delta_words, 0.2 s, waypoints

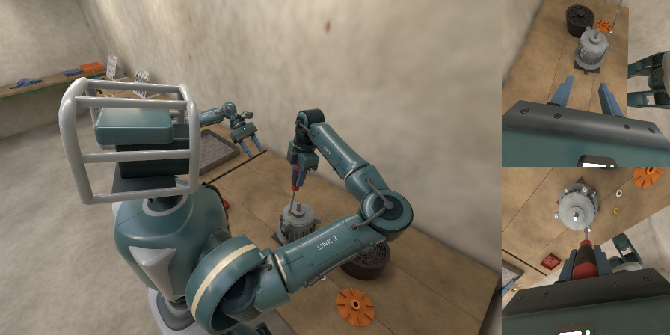R 104 503 567, -15 99 -2, 28 2 -96, 29. L -36 546 814, 46 70 -54, -76 1 -65, 48. Base. Camera 869, -6 61 79, 100 10 0

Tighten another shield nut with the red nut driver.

R left 4 down 27 near 3 tipaway 1 ccw 11 tipleft 1 close 29 L near 1 tipaway 0 B500500500
